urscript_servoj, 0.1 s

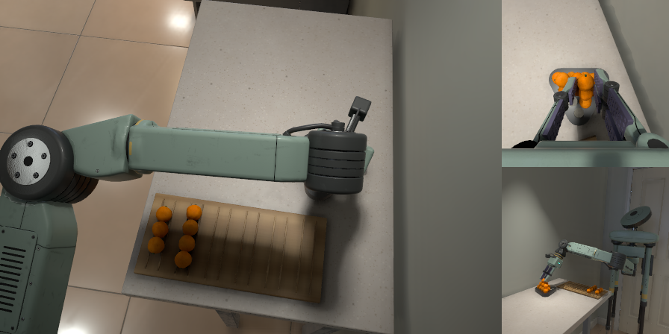R joints 3 107 82 95 105 85 -71, 660 -475 86, 50 -27 -83, -47 -88 0, 28. Torso joints 568. Camera 330 -307 713, 43 -1 -90, -3 -100 0
servoj([0.0529, 1.8689, 1.4238, 1.6507, 1.8266, 1.4900, -1.2451])
rq_move(197)
set_torso([0.568])

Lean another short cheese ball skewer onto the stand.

servoj([0.0534, 1.8686, 1.4244, 1.6491, 1.8274, 1.4890, -1.2442])
rq_move(180)
